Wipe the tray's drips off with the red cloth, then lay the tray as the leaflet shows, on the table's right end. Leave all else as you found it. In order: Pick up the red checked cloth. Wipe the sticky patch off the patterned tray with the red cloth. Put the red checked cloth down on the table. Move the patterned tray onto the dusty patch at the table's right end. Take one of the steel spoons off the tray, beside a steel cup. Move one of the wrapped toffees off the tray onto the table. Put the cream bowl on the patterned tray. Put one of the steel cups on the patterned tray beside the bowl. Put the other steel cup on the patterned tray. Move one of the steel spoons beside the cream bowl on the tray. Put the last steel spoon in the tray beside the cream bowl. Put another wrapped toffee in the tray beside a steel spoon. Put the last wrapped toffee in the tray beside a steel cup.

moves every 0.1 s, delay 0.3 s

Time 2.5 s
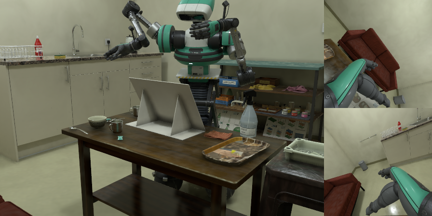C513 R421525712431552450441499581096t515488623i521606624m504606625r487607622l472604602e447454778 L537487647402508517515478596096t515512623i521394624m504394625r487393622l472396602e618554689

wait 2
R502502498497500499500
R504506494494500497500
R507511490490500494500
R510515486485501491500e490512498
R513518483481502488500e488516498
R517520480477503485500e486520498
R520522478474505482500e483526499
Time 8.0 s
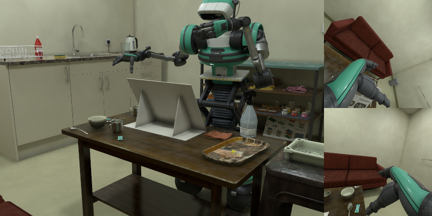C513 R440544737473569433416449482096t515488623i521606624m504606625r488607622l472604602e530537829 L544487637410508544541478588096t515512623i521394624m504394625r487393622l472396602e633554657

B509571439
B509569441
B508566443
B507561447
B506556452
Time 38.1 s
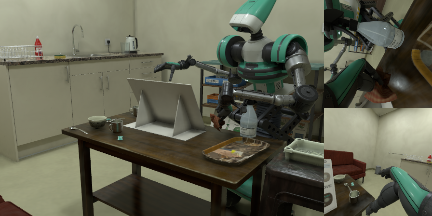C513 R500559752446569453416449521096t515488623i521606624m504606625r488607622l472604602e626564781 L567599613457585531441500420000t502445615i520468616m506454563r490457556l478459551e652565575

L511468462500471504500
L516477460500470504500e552464492
L518485461500471504500e553456494
L517494468499477503500i502508494
L514499477499484503500e531454498
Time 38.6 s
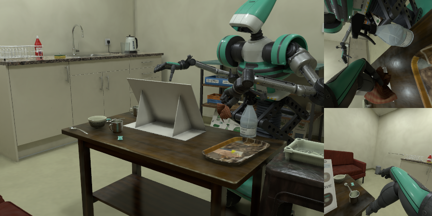C513 R500558752446569452416449521096t515488623i521606624m504606625r488607622l472604602e626564781 L570583595443582508481497402000t502445615i520468615m506454563r490457556l478459551e671555569

L512501481500487502500e522436496
L511501486501489502500t515486494
L511506481500486502500e499409501
L513514468498478503500
L515525460498472504500
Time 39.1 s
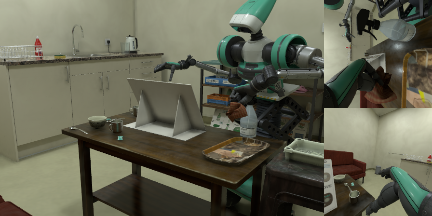C513 R500558752446569453416449521096t515488623i521606624m504606625r488607622l472604602e626564781 L578579579441579486519496402000t503444615i521469615m506454563r490457556l478459551e691530567

L511532462499470504500
L506535469500474504500
L501532479500482503500
L499527487499488502500
L498524490499490501500i501506496
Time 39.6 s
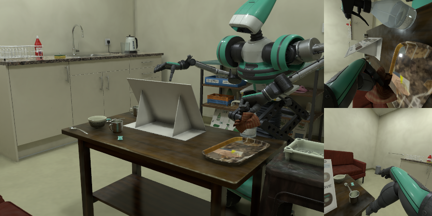C513 R500558752446569453416449521096t515488623i521606624m504606625r488607622l472604602e625564781 L585588564447576463555497416000t503444615i521470614m506454564r490457556l478459551e692505568

L498525491500491501500
L498526492500492501500e487511492
Re500501499 L498527494500493501500i502506495e486512493
Re500501498 L498525497500496501500e488514495
L500522498e492516498
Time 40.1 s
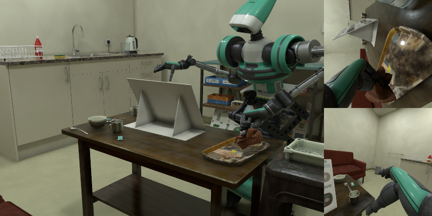C513 R500558752446569453416449521096t515488623i521606624m504606625r488607622l472604602e626564781 L585602555455575451574499432000t504444615i521470614m506454564r490457556l478459551e689513565

L501518500e494511498
L501513500i501504497e496508499
L500508500
L501505501
hold
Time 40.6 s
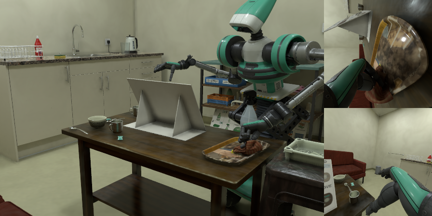C513 R500558752446569453417449521096t515488623i521606624m504606625r488607622l472604602e625564780 L584614553458574448578500437000t504444615i521471613m506454564r490457556l478459551e683519563

hold
L500501500
L500502500e494496498
Le493496498
L500503500
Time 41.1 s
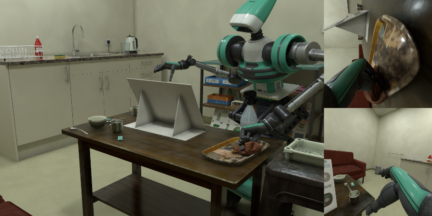C513 R500558752446569453416449521096t515488623i521606624m504606625r488607622l472604602e626564780 L584616553458574448578500437000t504444615i521471613m506454564r490457556l478459551e682520562

hold
hold
hold
L500502501
L498502503
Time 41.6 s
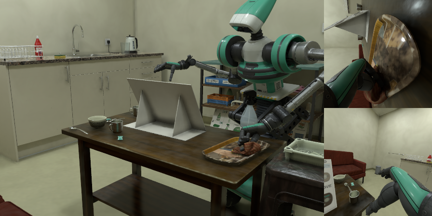C513 R500558752446569453416449521096t515488623i521606624m504606625r488607622l472604602e626564780 L584617553458574447578500437000t504444615i521472613m506454564r490457556l478459551e680519562

L494502503
L490502503
L485501498
L482501491
L480501484e477498497
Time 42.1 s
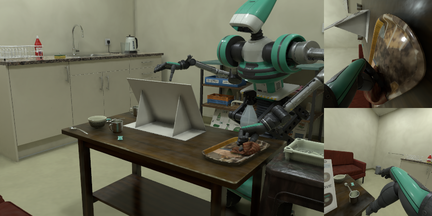C513 R500558752446569453416449521096t515488623i521606624m504606625r488607622l472604602e626564780 L582617554458574447578500437000t505444616i522473612m506454564r490457556l478459551e678518561

L479501480e471496497
L477501478e467494498
L477501477t512489495i499500500e466494499
L477500477t512488494i500500501e468494501
L478501478t512489495l500499499
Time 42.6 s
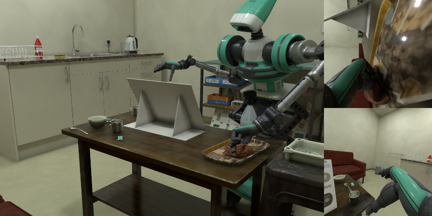C513 R500558752446569453416449521096t515488623i521606624m504606625r488607622l472604602e626564780 L573617547458574448578500437000t505444616i522473612m506454564r490457556l478459551e666515559

L479500485t512488495i501500500
L481501493t512487494i500503498
L487501504
L495501512i500502498e498501500
L507501519i501502498e503494500
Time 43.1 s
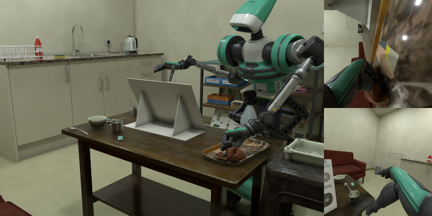C513 R500558752446569453416449521096t515488623i521606624m504606625r488607622l472604602e625564780 L562617538458574448578500437000t505444616i522473612m506454564r490457556l478458551e651514560

L515501522e507491500
L521501523
L523501523
L524501523
L524501523
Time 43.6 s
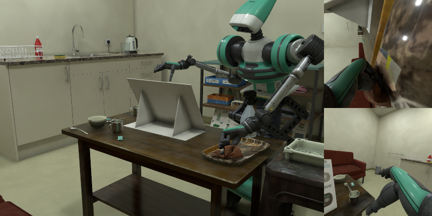C513 R500558752446569453416449521096t515488623i521606624m504606625r488607622l472604602e625564780 L563617545458574448578500437000t505444616i522473612m506454564r490457556l478458551e649512560

L522501522
L519501519
L515501514
L511501510
hold
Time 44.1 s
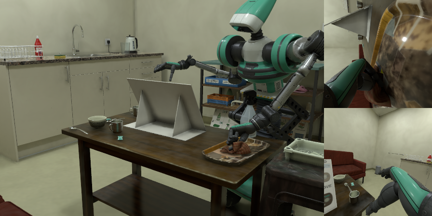C513 R500558752446569453416449521096t515488623i521606624m504606625r488607622l472604602e626564780 L574617556458574447578500437000t505444616i522473612m506454564r490457556l478458551e655508560

hold
L501501501
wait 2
L498501503
L495501506
L489501505
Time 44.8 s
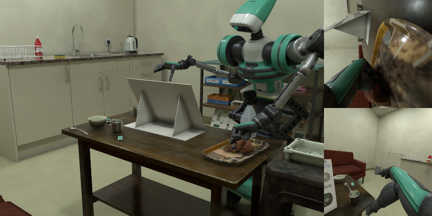C513 R500558752446569453416449521096t515488623i521606624m504606625r488607622l472604602e626564780 L577617560458574447578500437000t505444616i522473612m506454564r490457556l478458551e657507560

L483501502
L479501494
L477501487i500501499
L477501480
L477501477
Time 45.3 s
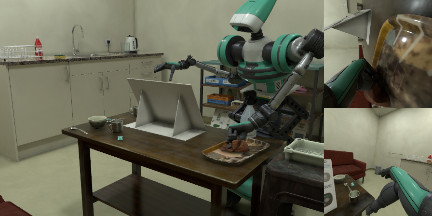C513 R500558752446569453416449521096t515488623i521606624m504606625r488607622l472604602e626564780 L572617561458574448578500437000t505444616i522473612m506454564r490457556l478458550e652507561

L477500475
L477500476
L477500480e493513500
L479500486e493513500
L485500496t512489495i500499501
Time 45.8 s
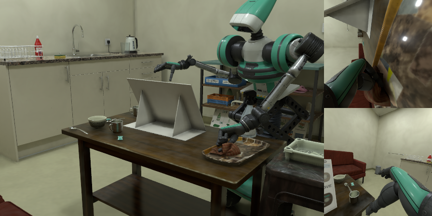C513 R500558752446569453416449521096t515488623i521606624m504606625r488607622l472604602e626564780 L560617550458574448578500437000t505444615i521473611m506453564r490457556l478458551e647510561

L492500506t512494498i499495504m501501499
L503500516t511497500i498492506
L513501522t512494499i499496504
L521501524t512491496i500499501
L523501525t513487494i501502499
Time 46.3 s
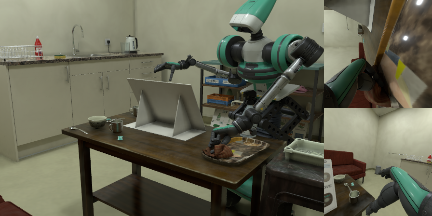C513 R500558752446569453416449521096t515488623i521606624m504606625r488607622l472604602e625564780 L552617547458574448578500437000t505444616i521473612m506453564r490457556l478458551e643514561

L525502525t513485493i501503497
L524501524t513486493
L523497522
L520492519
L514482514e513484500
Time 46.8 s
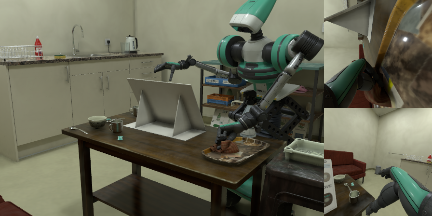C513 R500558752446569453416449521096t515488623i521606624m504606625r488607622l472604602e625564780 L562617559458574448578500437000t505444616i521473612m507453564r490457556l478458550e643508562

L510473509500501500500
L509465507500505499500
L511462507500510498500
L512465509500513498500
L513471510500515498500
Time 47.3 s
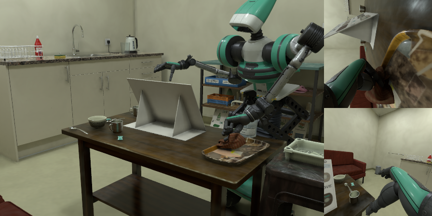C513 R500558752446569453416449521096t515488623i521606624m504606625r488607622l472604602e625564780 L570608567457574448577500436000t505444616i522473612m507453564r490457556l478458550e649500562

L514475509500515497500
L514476507500515497500e574551505
Re500499502 L513478509500515497500e558548507
L511479514501516498500e531525508
L509477516501517497500e516505506
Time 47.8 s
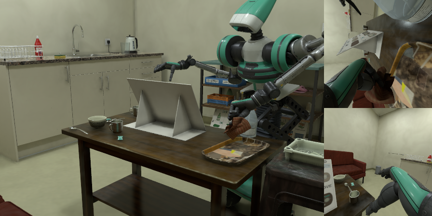C513 R500558752446569452416449521096t515488623i521606624m504606625r488607622l472604602e626564780 L576592572449575459560497420000t505444616i522473612m507453564r490457556l478458550e674498564

L506482525502521496500e506515501
L501488532502523494500
L495495530501519494500e498580501
L492502524500513495500e489585506
L488504524500511496500
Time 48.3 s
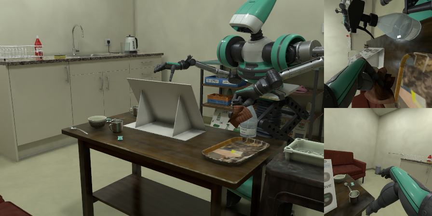C513 R500559752446569453416449521096t515488623i521606624m504606625r488607622l472604602e626564781 L580582583442578478531496405000t505444616i522473612m507453564r490457556l478458550e691512566

L488505526501511495500
L484509534501515494500t512489495i500501500
L479513542501520493500t511496499i499494504r500499499
L480517541501524494500t510503503i497488507
L484519532501525496500t511500502i498491506
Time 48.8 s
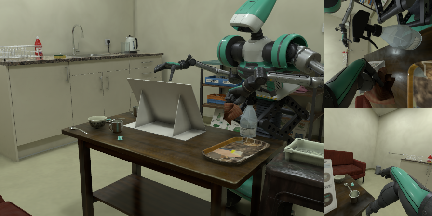C513 R500558752446569453416449521096t515488623i521606624m504606625r488607622l472604602e626563781 L575584597445583493507496400000t505444616i522473612m507453564r490457556l478458550e684545568

L491522520502527499500t512496500i499494504
L496525511502528501500t512492497i499498501
L498525505503526502500t512489495i500501499
L498522503502523501500t513486493i501503498
L499517503502518501500t513487494i501502499
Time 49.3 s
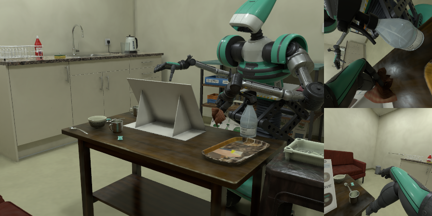C513 R500558752446569453416449521096t515488623i521606624m504606625r488607622l472604602e626564781 L568594614453587517463498407000t504445617i521471614m507453564r490456555l478458550e660562572

L500511502501512501500t513493498i500497502
L500505501500506500500t512499501i498492505m500501499
Lt512502503i498489507
L500500500
Lt512501502i498490506m500502499
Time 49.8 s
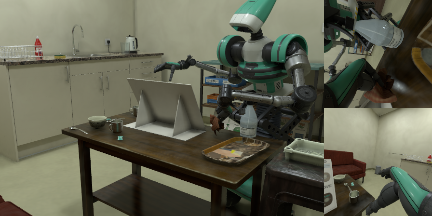C513 R500558752446569453416449521096t515488623i521606624m504606625r488607622l472604602e626564781 L567603616459585534435500424000t504445616i521471613m507453564r490456555l478458550e650566576

hold
hold
hold
hold
Lt514497501i499492505
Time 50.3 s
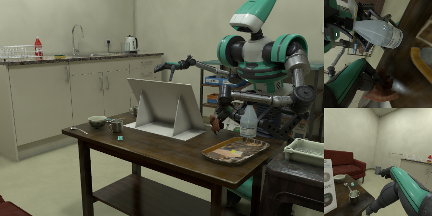C513 R500558752446569453416449521096t515488623i521606624m504606625r488607622l472604602e626564781 L567603616460585534435500424000t503447618i521469615m506454563r490456555l478458550e649566576

L500501500
L500503500i499493504
L500507500t514496500
L500511500i500495503
L500515500
L500517500
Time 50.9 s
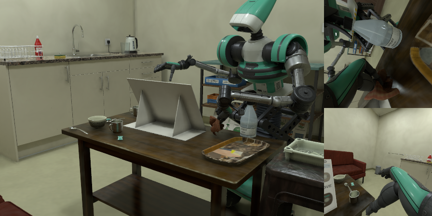C513 R500558752446569453416449521096t515488623i521606624m504606625r488607622l472604602e626564781 L567604616460585534435500424000t502448618i520468616m506454563r490456555l478458550e650566576

L500517500500501501500
L500514500
L500510500500500500500i500496503
L500506501
L500503500t510499501i499495503m500501500r500501501l501501501
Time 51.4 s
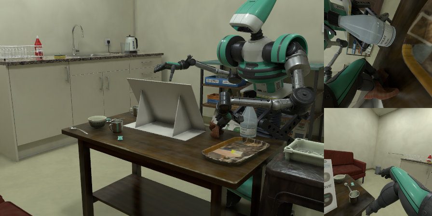C513 R500558752446569453416449521096t515488623i521606624m504606625r488607622l472604602e626564781 L567612616460585535434499425000t502448618i519467617m507454563r490456555l478458550e650568578

L500501500t507511504i497482506m500502504r500502503
Lt510527506i496466507m500502508r500501505l501502504
Lt511529506i496461507m500502510r500502509l501502508
Lt516533504i497464503m500501507
Lt511523500i499481499
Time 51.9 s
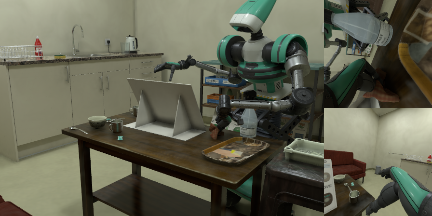C513 R500558752446569453416449521096t515488623i521606624m504606625r488607622l472604602e626564781 L567614616460585534434500424000t502451619i519462619m507455565r490458557l478459551e650568579

Lt508518499i499494499m500500502l500500502
Lt506511499i500501500r500500501
Lt502502500i500501501
Lt499483500i501510500m500500498r500500499l500500499
Lt499468496i502522496m500500497r500500497l500500497
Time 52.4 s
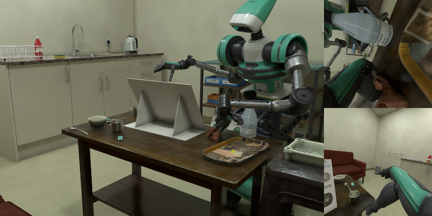C513 R500558752446569453416449521096t515488623i521606624m504606625r488607622l472604602e626564781 L567614616460585534434499425037t517491623i515421625m507457574r490459565l479461559e650568579

Lt501459490i504532490m500500497
Lt502472492i503522492m500500497r500500497l501500497
L500499500t500491499i500505499m500500497r500500497l501499498
L501495500t499500502i499498502m500500497l501499498
L502489499t499503502i499496502m500500497r500500497l500500498
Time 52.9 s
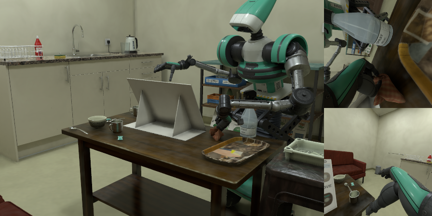C513 R500558752446569453416449521096t515488623i521606624m504606625r488607622l472604602e626564781 L567614616460585534434499424000t517462619i517444620m507457571r490459563l478461557e650568579

L502481498t499503502i499497502m500500497l500500498
L503475497t500504502i499497502m500500497r500499497l500500498
L504473497i499497502m500499498r500499499l500499499
L504474497t500502501m500499500r500499500l500500501
L502480498m500500503r500500502l500500502e501493493
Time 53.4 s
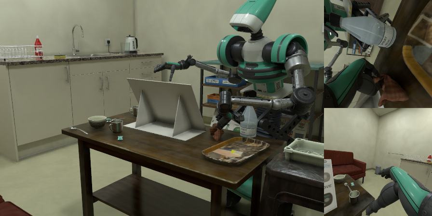C513 R500558752446569453416449521096t515488623i521606624m504606625r488607622l472604602e626564781 L568609615460585534435500424001t515464622i516440623m507457567r490460559l479460554e650567578

L501488498m500500504r500500503l500501503
L501494500m499500504r500501503
Lr500500503l501501502
L500500500m500500502l501500502
Lt500501500m500500502r500500502
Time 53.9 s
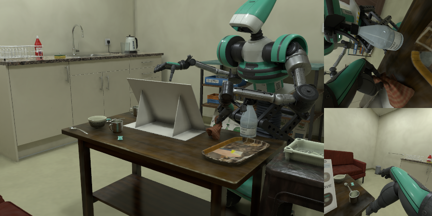C513 R500559752446569453416449521096t515488623i521606624m504606625r488607622l472604602e626564781 L569599614460585534434499424005t515467624i515437625m507456569r490459561l478460555e651564574

Lt500506501i500496501m500500502r500500502l500500502
Lt500508501i500494501m500501503r500501503
Lt500512502i500487502m500501509r500501504
Lt499521502i501479502m499496526r499501519l501503509
Lt500530500i502473500m497471545r498483545l500497531
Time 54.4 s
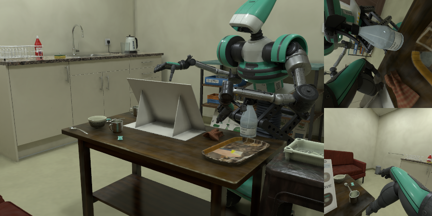C513 R500558752446569453416449521096t515488623i521606624m504606625r488607622l472604602e626564781 L569599614460585534434500424009t515470624i516435626m506456572r490459564l479461558e651564574

Lt500530498i505474498m498448543r497447553l496470548
Lt501522496i505480496m499447525r498442537l493438536
Lt500511497m501464507r499455511l494442513
Lm500482500r500478499
Lr500488498l499487494
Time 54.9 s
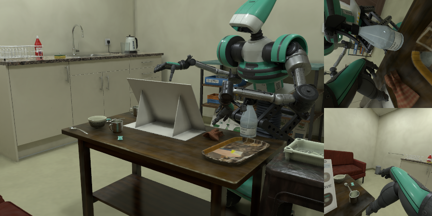C513 R500558752446569453416449521096t515488623i521606624m504606625r488607622l472604602e626564781 L569599614460585534434500424079t515505625i519401626m503421623r488430620l478448602e651564574

Lt500501500
hold
hold
hold
L499496495501498499500t500491502i500503500m500505500r500505500l500504502
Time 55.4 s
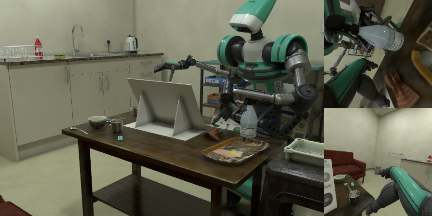C513 R500558752446569453416449521096t515488623i521606624m504606625r488607622l472604602e626564781 L569599614460585534434500424096t515512623i521398625m504394625r487394622l472397603e651564574

L498492489502495498500t500488501i500508500m500511500r500510500l500508504
L495485479504491495500t500488501i500508500m500512500r500512500l500508504
L493480471505488493500t500489500i500505499m500512500r500512500
L493476461506484491500t500489500i500507499m500512500r500512500l501506503
L496477453507481489500t500488500i500509499m500512500r500512500l501508503
L501480446509478488500t500489500i500510500m500512500r500512500l500510502
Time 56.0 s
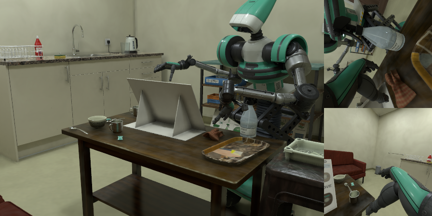C513 R500558752446569453416449521096t515488623i521606624m504606625r488607622l472604602e626564781 L568596610460585534440504420081t515501625i521407627m504404625r487403622l472403606e651563574

L506486443509477487500t500490500i500511500m500512500r500512500l500512501
L513494441509477487500t500491500i500512500m500512500r500512500e512487491
L518500441509477487500t500491500i500512500m500512500r500511500
L522505440509476487500t500491500m500505500r500505500l500506499
L524509442508476486500t500497500i500505500m500504500r500504500l500509499
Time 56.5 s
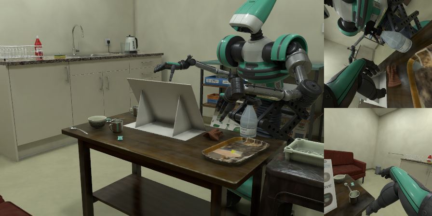C513 R500558752446569453416449521096t515488623i521606624m504606625r488607622l472604602e626564781 L568586585466588534472525407049t515485625i521419626m504422625r487422622l473416611e652557570

L525515447508476486500t500496500i500504500l500509500
L525520453509476486500t500498499i500503499m500502499
L524525460509477487500t501491498i500506499m500503499l500502500
L523528466508478487500t500499500i500501500m500501500
L519528474506481488500m500499501
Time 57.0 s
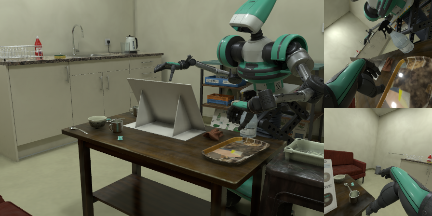C513 R500558752446569453416449521096t515488623i521606624m504606625r488607622l472604602e626564781 L579589556473589536519541411028t515475625i521432626m504433625r487432622l473429609e657553567

L516525481505484490500
L511518488504489494500i500499500m500499500
L508512492502493496500i500499500
L503506496
L501502499500499499500
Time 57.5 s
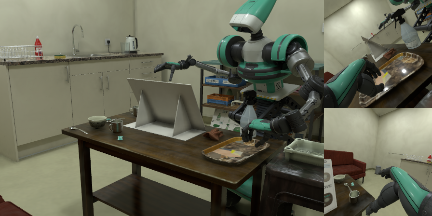C513 R500558752446569453416449521096t515488623i521606624m504606625r488607622l472604602e626564781 L589602540478589540558545432023t515473624i521435625m504434626r487433622l473431609e658553567

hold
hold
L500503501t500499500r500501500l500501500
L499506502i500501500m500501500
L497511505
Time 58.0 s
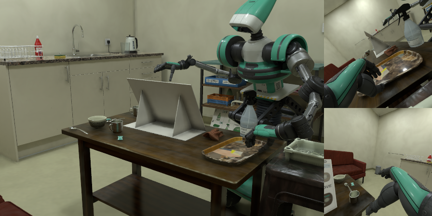C513 R500558752446569453416449521096t515488623i521606624m504606625r488607622l472604602e626564781 L592605538478589541563544437024t515473624i521434625m504434625r487433622l473431609e657554567

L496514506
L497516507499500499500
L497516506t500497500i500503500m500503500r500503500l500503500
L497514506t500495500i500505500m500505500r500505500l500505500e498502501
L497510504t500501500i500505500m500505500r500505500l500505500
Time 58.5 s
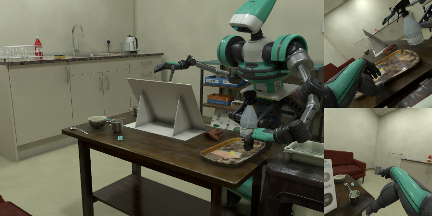C513 R500558752446569453416449521096t515488623i521606624m504606625r488607622l472604602e626564781 L590610540479589541564544437022t515472624i521435625m504434625r487434622l472432609e656555568

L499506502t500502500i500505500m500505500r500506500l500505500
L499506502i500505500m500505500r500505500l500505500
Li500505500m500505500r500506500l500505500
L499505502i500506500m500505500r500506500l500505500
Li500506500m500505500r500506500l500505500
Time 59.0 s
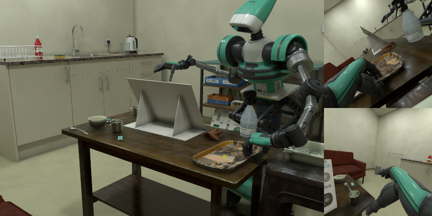C513 R500558752446569452416449521096t515488623i521606624m504606625r488607622l472604602e626564781 L589614542479589540564543436011t516467623i521441625m504441625r487441622l472438609e655556569

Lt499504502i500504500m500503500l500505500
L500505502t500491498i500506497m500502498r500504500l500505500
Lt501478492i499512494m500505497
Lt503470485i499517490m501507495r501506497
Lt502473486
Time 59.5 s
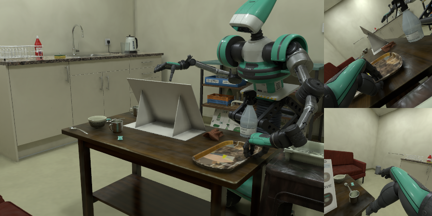C513 R500558752446569453416449521096t515488623i521606624m504606625r488607622l472604602e626564781 L589615542479589540564543436004t517466623i521447626m504447626r487448622l472446609e655557569

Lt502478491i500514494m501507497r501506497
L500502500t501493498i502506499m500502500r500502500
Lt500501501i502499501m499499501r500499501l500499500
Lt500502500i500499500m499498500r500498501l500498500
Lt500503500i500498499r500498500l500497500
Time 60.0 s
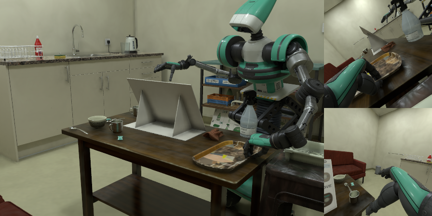C513 R500558752446569453416449521096t515488623i521606624m504606625r488607622l472604602e626564781 L589615542479589540563544436000t517462622i520447625m505448624r487449622l472449609e655557569

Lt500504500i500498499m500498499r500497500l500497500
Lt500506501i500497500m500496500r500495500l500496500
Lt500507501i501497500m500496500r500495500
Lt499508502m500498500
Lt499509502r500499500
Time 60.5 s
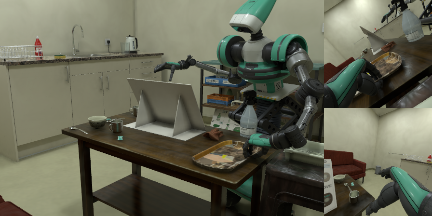C513 R500558752446569453416449521096t515488623i521606624m504606625r488607622l472604602e626564781 L589615542479589540564544436003t517462621i520444625m504445624r487446623l472446609e655557569

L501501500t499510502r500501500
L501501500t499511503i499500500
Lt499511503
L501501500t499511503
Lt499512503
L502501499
